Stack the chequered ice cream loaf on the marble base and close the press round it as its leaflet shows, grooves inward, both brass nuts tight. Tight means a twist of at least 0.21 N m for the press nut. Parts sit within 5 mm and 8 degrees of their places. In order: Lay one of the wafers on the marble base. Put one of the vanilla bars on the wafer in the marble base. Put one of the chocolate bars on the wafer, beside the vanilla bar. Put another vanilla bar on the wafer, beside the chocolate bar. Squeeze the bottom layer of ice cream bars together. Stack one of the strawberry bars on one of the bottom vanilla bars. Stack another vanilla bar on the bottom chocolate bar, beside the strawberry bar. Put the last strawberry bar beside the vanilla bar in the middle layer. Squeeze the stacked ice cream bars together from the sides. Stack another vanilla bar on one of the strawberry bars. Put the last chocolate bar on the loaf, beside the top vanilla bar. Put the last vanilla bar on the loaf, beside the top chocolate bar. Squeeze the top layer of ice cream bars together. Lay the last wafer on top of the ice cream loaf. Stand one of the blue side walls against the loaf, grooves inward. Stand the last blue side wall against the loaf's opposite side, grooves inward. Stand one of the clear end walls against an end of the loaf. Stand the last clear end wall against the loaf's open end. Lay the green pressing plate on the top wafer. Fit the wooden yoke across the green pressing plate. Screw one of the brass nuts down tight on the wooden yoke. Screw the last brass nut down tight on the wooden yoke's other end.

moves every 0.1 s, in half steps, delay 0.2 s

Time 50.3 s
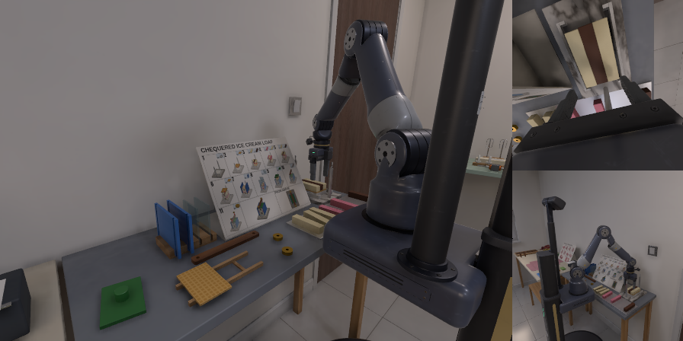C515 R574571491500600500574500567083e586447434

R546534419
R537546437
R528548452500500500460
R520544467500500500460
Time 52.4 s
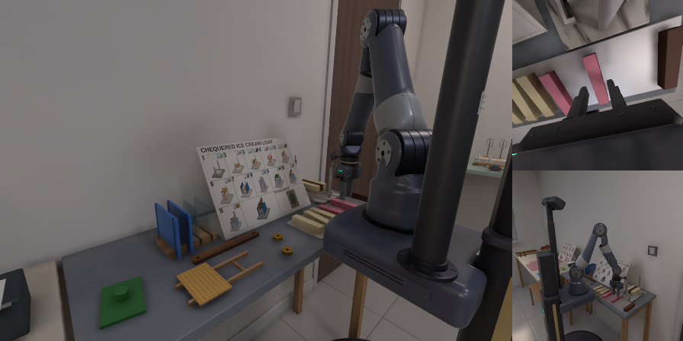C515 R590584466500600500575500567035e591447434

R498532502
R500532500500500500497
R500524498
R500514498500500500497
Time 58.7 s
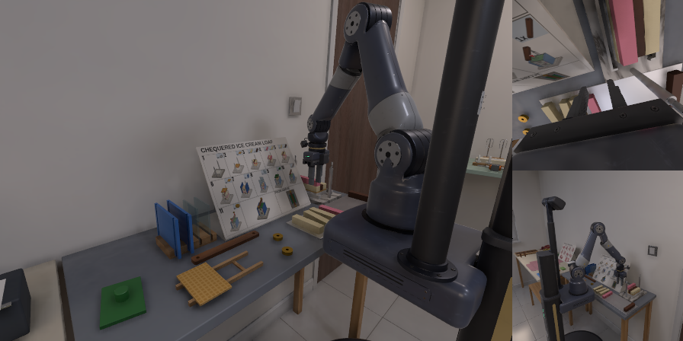C515 R562574470500600501574500567037e578444426

R504526417
R504524432
R503518446
R503512460
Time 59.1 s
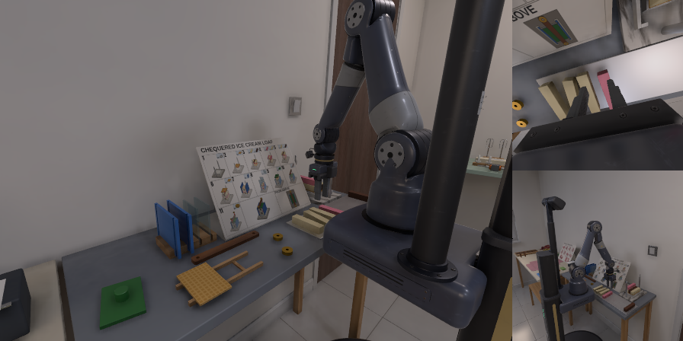C515 R563581450500600501574500567037e576443423

R502508476
R502506486
hold
hold
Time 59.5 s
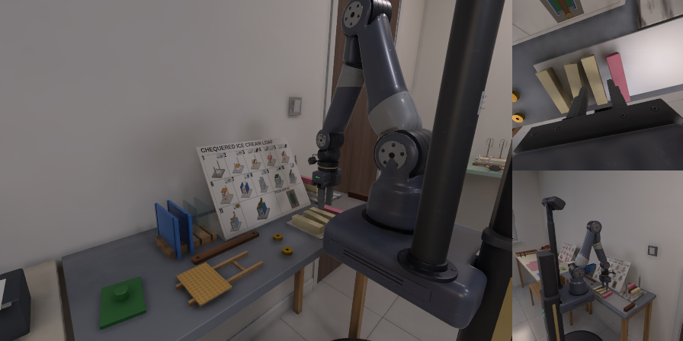C515 R563584443500600501574500567037e574444423

hold
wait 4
R500500502
hold
hold
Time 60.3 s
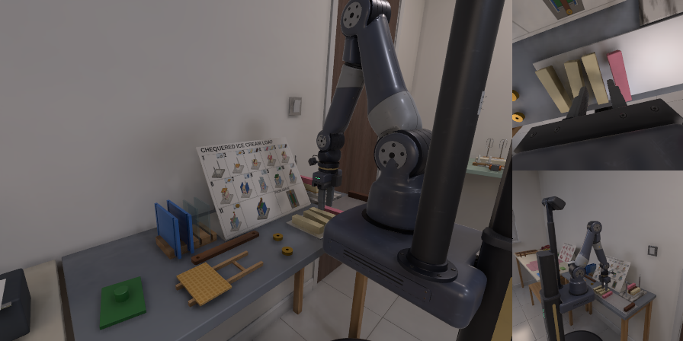C515 R563584442500600500574500567037e574444423

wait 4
R500512500500502500497
R498526500500504500496
R498532500
R500532500
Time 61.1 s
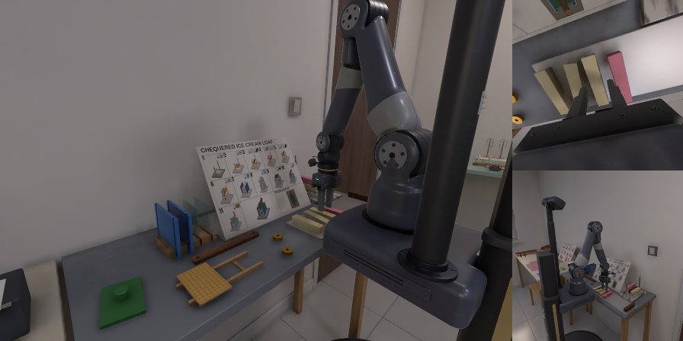C515 R563587442500600500575500566037e572446426

R500524500
R500514500500500500497
hold
R502502500500500500497
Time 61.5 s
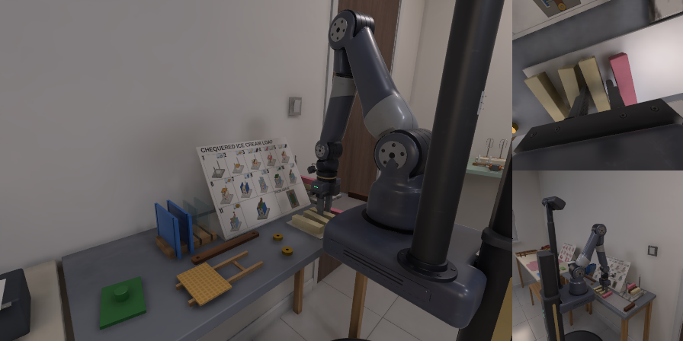C515 R563592443500600500575500566030e568450432

hold
R502500498500500500497
R500498498
R500498500500500500497
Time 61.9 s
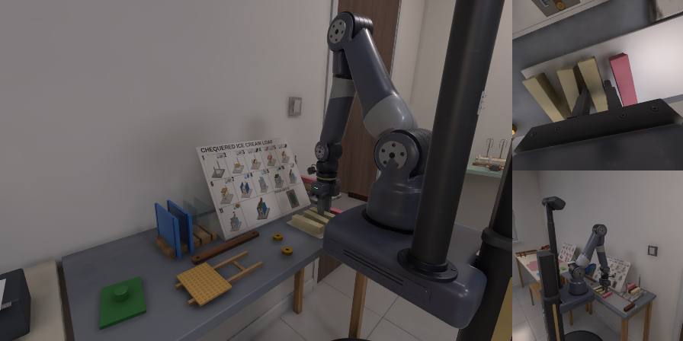C515 R563592443500600500575500566025e568450432

hold
hold
R502500498500500500496
R502500498500500500508
hold
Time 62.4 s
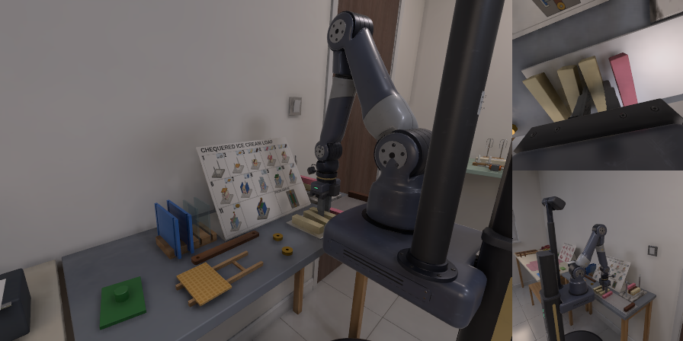C515 R563592442500600500575500566024e568450432

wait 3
R500484502
R501462504
R503434517
R503410531
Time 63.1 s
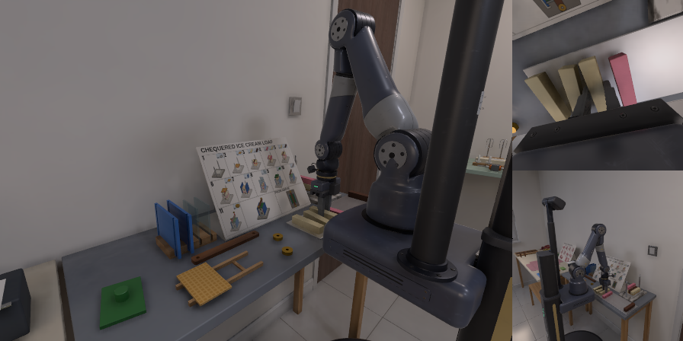C515 R563587443500600500575500566024e571447428

R504396545
R504392558
R506398572
R508406585
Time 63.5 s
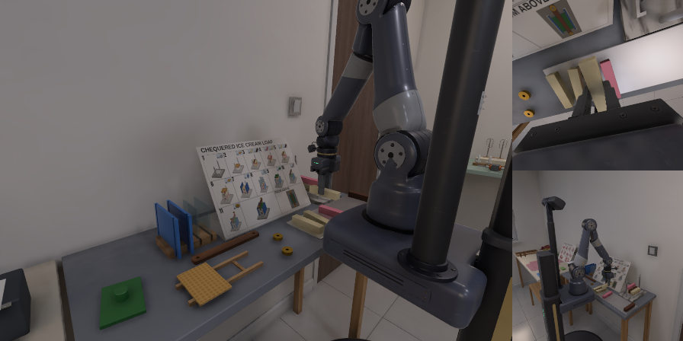C515 R563567452500600500575500566024e583438410

R509426599
R509450611
R508478621500498500500
R509502623
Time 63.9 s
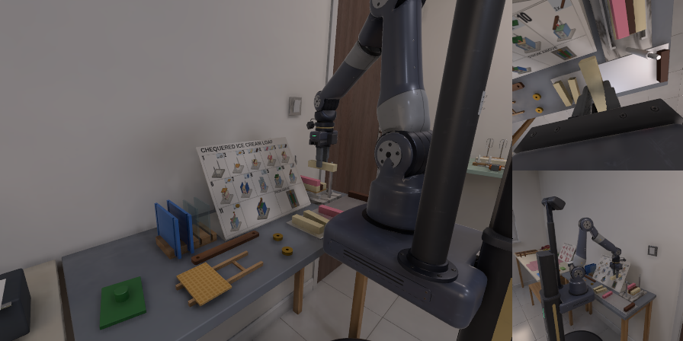C515 R565550476500600500575500566024e586438412

R509528615
R507550601
R507562578
R506564558
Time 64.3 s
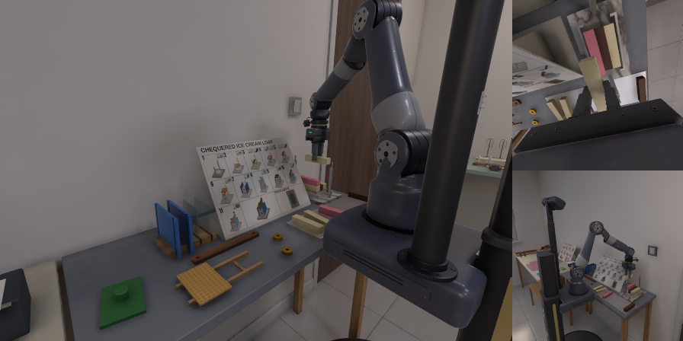C515 R567555498500600499575501567024e583446432

R504558537
R502548523
R500532512
R501520504
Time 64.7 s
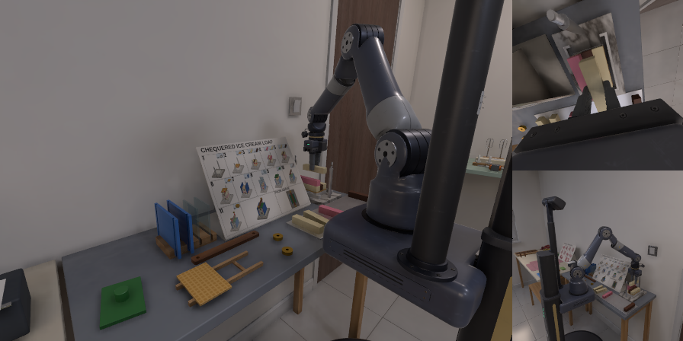C515 R568568508500600500575500567024e581455444

hold
hold
R500498498
hold
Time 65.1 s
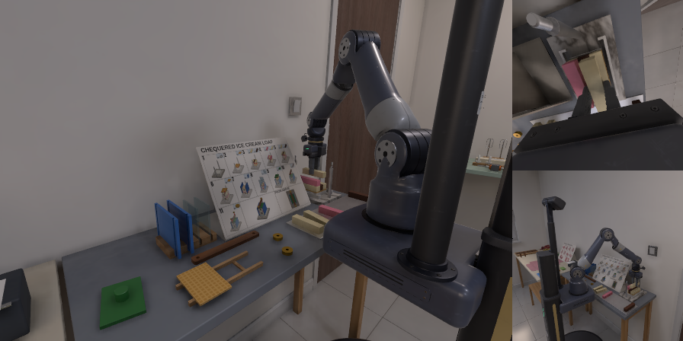C515 R568571508500600500575500567024e581456446

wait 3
R500498498
hold
hold
R500508498
R500518498
R500526500
R500528500
R500524498
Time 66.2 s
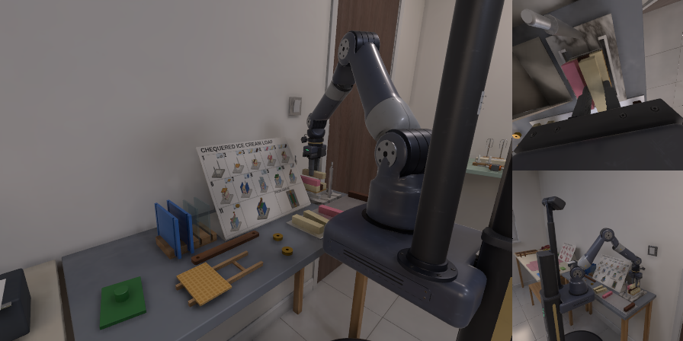C515 R568574508500600500575500567024e581458448

R500516498
hold
hold
hold
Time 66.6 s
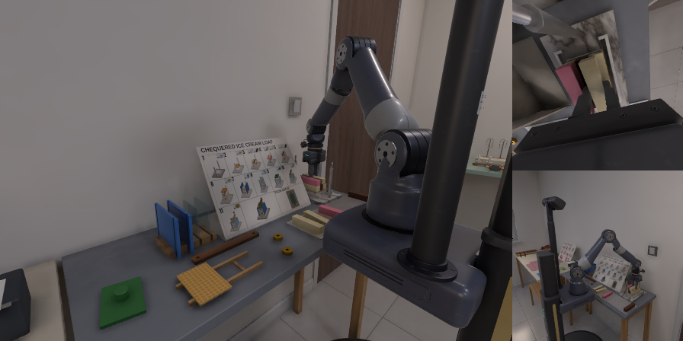C515 R568578508500600500575500567024e580460450

R500500498500500500510
R500500498500500500504
R500492498
R502478498
R501468496
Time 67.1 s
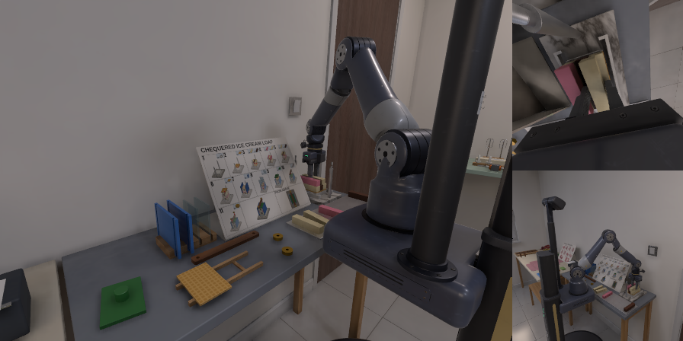C515 R568578508500600500575500567028e580460449

R501466492
R503472472
R507480446500498500500
R508488418
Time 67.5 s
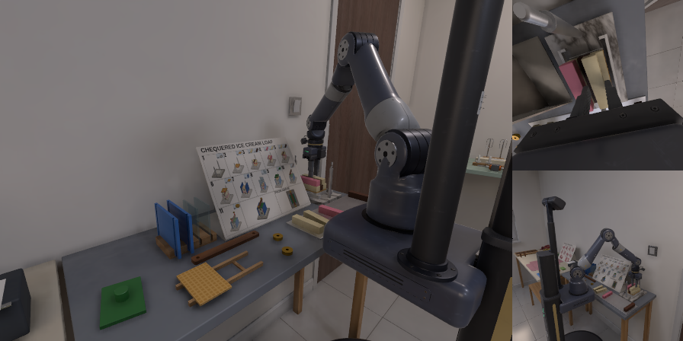C515 R568572507500600500575500567028e581455445

R510496396500496500500
R512506384
R512516380500498500500
R511524386498496500500
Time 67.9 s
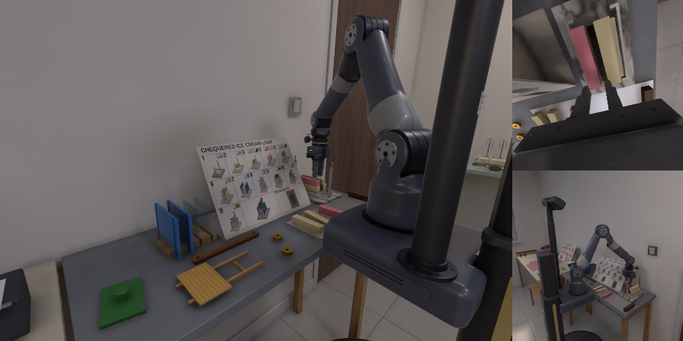C515 R569570488500600500573500568028e582447432

R510530394
R510534406500498500509
R510532420500498500500
R507528436
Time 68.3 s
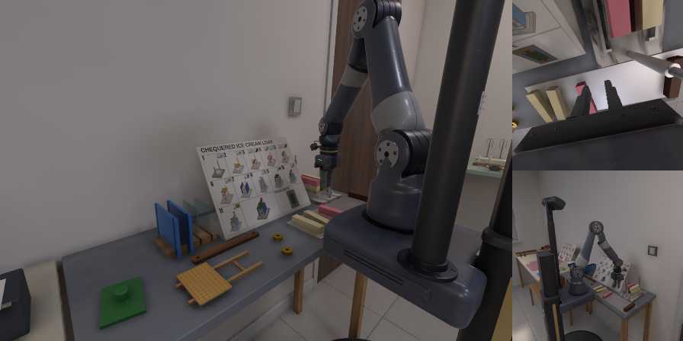C515 R572576464500600500572500570028e582443425

R504526450
R504520464
R504512478500498502500
R502506486
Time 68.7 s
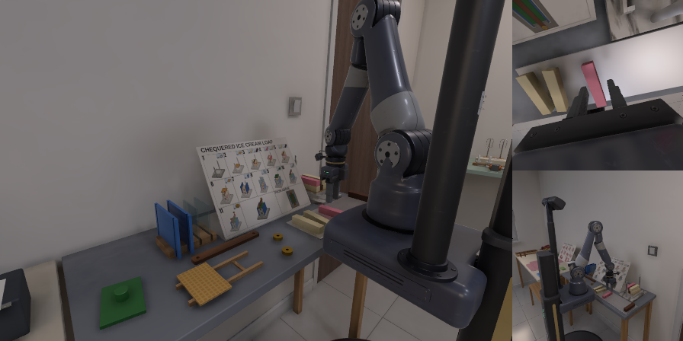C515 R573583451500600500571500570037e581444426

hold
hold
hold
hold
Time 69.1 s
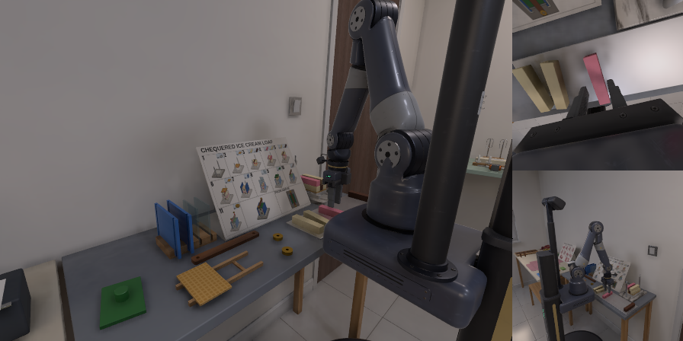C515 R573584448499600500570500571037e581444426

hold
hold
hold
R500500502
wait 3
R502512500500500498497
R504526501500500498496
R502532502
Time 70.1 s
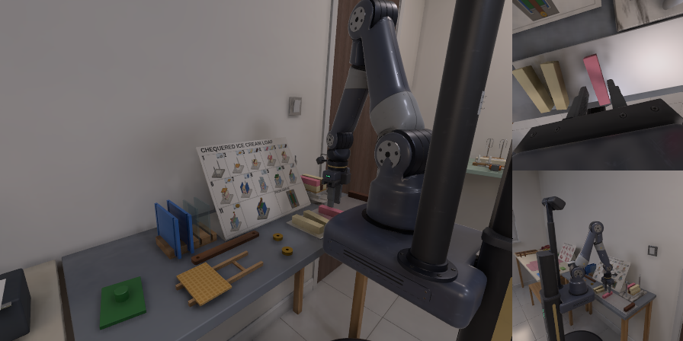C515 R573585449500600500570500571034e580445428

R502532500500500500497
R500524500
R500514500500500500497
hold
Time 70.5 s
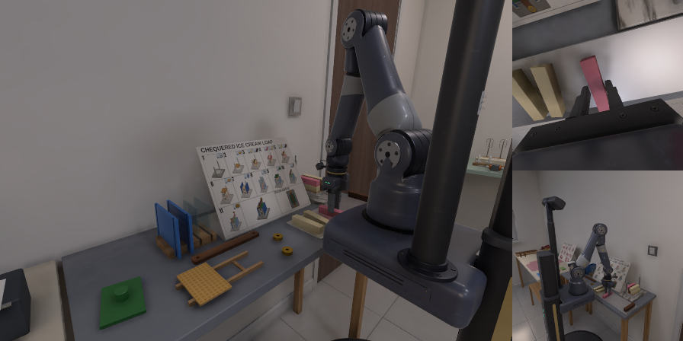C515 R573592449500600500570500571030e577450436

R502502498500500500497
hold
R500500498500500500497
hold
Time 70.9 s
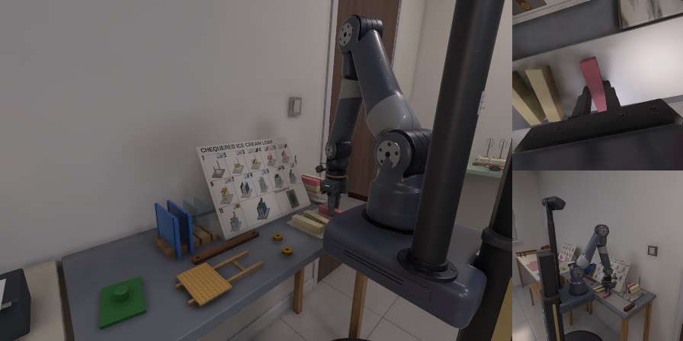C515 R573592449500600500570500571024e577450437

hold
hold
R502484502
R501464508
R501444531
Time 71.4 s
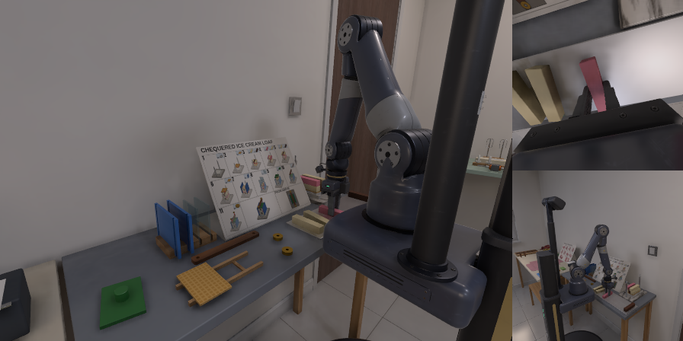C515 R573591449501600500570500571023e577449435

R501428555500502500500
R502414571
R502406582500502500500
R502402584500502500500
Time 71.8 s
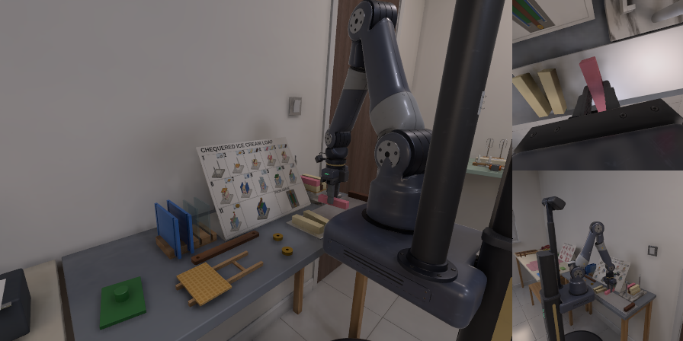C515 R573579457500600500571500570023e583442423

R502402584500502500500
R502404584500502500500
R502412582500502500500
R501424575500502500500
